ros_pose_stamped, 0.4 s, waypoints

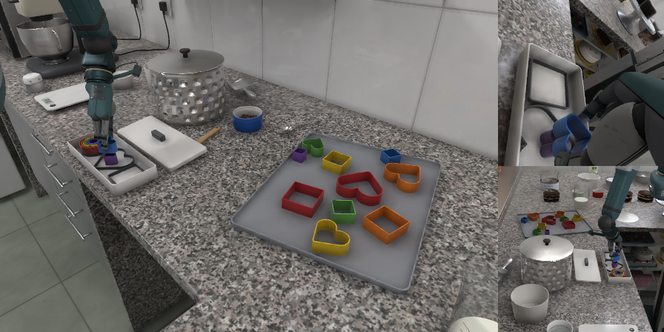R 295 327 67, -11 6 -99, -42 -91 -1, 23, tips 16 20 124, 16 74 125, 6 44 69. Base. Camera 190 -519 498, 43 71 -56, 84 -53 -3
pose: {position: {x: 0.2946, y: 0.3266, z: 0.0674}, orientation: {x: -0.975, y: 0.215, z: 0.062, w: 0.018}}
gripper: {position: 0.0234}
thumb: {thumb_x: 0.0160, thumb_y: 0.0202, thumb_z: 0.1244}
index: {index_x: 0.0156, index_y: 0.0735, index_z: 0.1247}
middle: {middle_x: 0.0063, middle_y: 0.0436, middle_z: 0.0690}
base: {forward: 0.0000, left: 0.0000, turn_left: 0.000}

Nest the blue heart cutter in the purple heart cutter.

pose: {position: {x: 0.2941, y: 0.3274, z: 0.0633}, orientation: {x: -0.974, y: 0.220, z: 0.060, w: 0.012}}
gripper: {position: 0.0090}
thumb: {thumb_x: 0.0161, thumb_y: 0.0235, thumb_z: 0.1240}
index: {index_x: 0.0159, index_y: 0.0705, index_z: 0.1243}
middle: {middle_x: 0.0062, middle_y: 0.0436, middle_z: 0.0689}
